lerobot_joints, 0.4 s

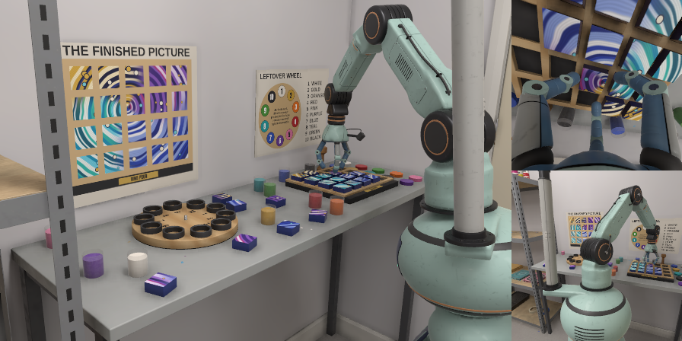R joints 40 36 91 7 47 -107, 404 -351 915, 0 1 -100, 47 89 0, 59, tips 0 -37 146, 33 19 147, -33 18 146. Torso joints 279. Base. Camera -167 1119 1297, 50 -83 -25, -85 -52 2
{"j1.pos": 40.0, "j2.pos": 36.2, "j3.pos": 91.4, "j4.pos": 6.8, "j5.pos": 47.1, "j6.pos": -106.7, "grip.pos": 41, "thumb_x.pos": 0.0, "thumb_y.pos": -36.7, "thumb_z.pos": 146.1, "index_x.pos": 32.8, "index_y.pos": 18.8, "index_z.pos": 146.7, "middle_x.pos": -32.6, "middle_y.pos": 18.3, "middle_z.pos": 146.3, "t1.pos": 279.2, "forward.pos": 0.0, "left.pos": 0.0, "turn_left.pos": 0.0}

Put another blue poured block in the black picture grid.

{"j1.pos": 32.1, "j2.pos": 33.3, "j3.pos": 94.1, "j4.pos": 5.7, "j5.pos": 46.6, "j6.pos": -109.0, "grip.pos": 43, "thumb_x.pos": 0.0, "thumb_y.pos": -38.4, "thumb_z.pos": 146.1, "index_x.pos": 33.9, "index_y.pos": 19.2, "index_z.pos": 146.7, "middle_x.pos": -33.8, "middle_y.pos": 19.6, "middle_z.pos": 146.3, "t1.pos": 279.2, "forward.pos": 0.0, "left.pos": 0.0, "turn_left.pos": 0.0}
